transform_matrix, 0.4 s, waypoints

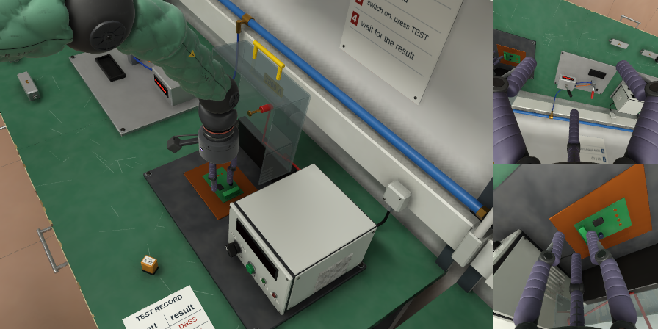R 502 -547 88, 0 -1 -100, 69 73 -1, 34. L 574 -78 528, 0 0 -100, 0 100 0, 102. Camera -152 -700 861, 67 10 -73, 19 -98 5
right matrix: -0.725 0.689 0.004 0.502 0.689 0.725 -0.014 -0.547 -0.012 -0.008 -1.000 0.088; gripper: 0.034
left matrix: -1.000 0.000 -0.001 0.574 0.000 1.000 0.002 -0.078 0.001 0.002 -1.000 0.528; gripper: 0.102

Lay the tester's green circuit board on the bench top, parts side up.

right matrix: -0.709 0.705 -0.002 0.501 0.705 0.709 0.000 -0.548 0.001 -0.001 -1.000 0.067
left matrix: -1.000 0.000 -0.001 0.573 0.000 1.000 0.001 -0.078 0.001 0.001 -1.000 0.528
